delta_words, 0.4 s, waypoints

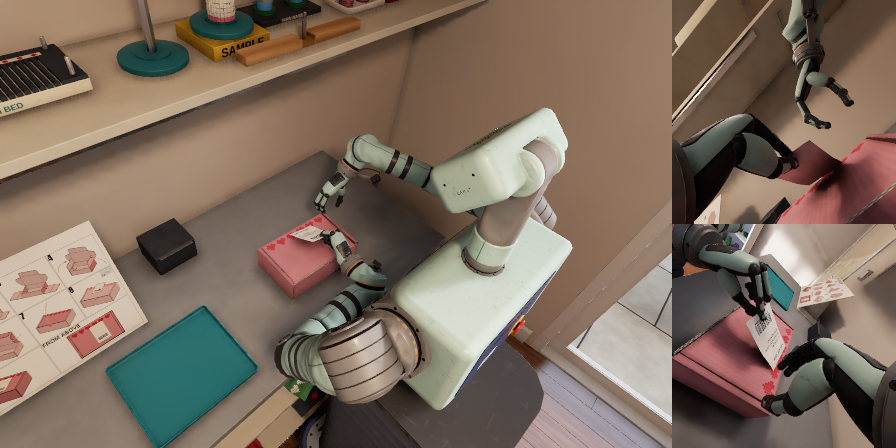R 75 877 880, -1 100 0, -84 0 -54, 38, tips 13 14 104, 18 65 105, 4 64 105. L 56 883 769, -58 50 64, 33 87 -37, 0, tips 13 -33 104, 14 -41 105, 6 -38 52. Base. Camera 1017, 8 73 68, 99 -10 0

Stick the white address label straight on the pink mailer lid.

R right 0 open 1t500500500i500500500m500499500 L left 2 down 1 tipaway 3 ccw 2 tipright 3t503492497i500504499m500500500 B500500500
